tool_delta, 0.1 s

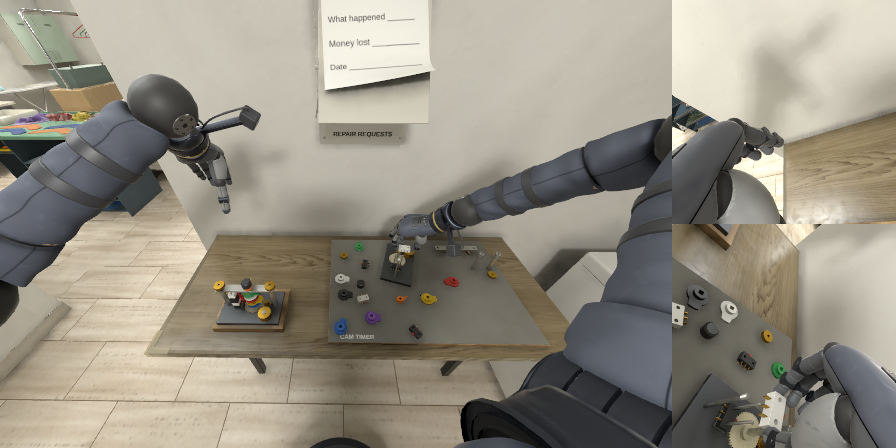R 214 499 481, 6 97 24, -94 -3 34, 28, tips 15 25 124, 21 70 126, 4 67 125, -12 63 122, -28 65 109. L -243 268 421, 0 100 0, 35 0 -94, 96, tips 15 12 123, 21 -106 124, 4 -106 125, -13 -107 122, -28 -104 102. Base. Camera 1511, 0 65 76, 100 0 0

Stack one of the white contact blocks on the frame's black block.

R497507523502499511485t501503499i500494498m500500500r500499500l500499500 L500500500 B500500500
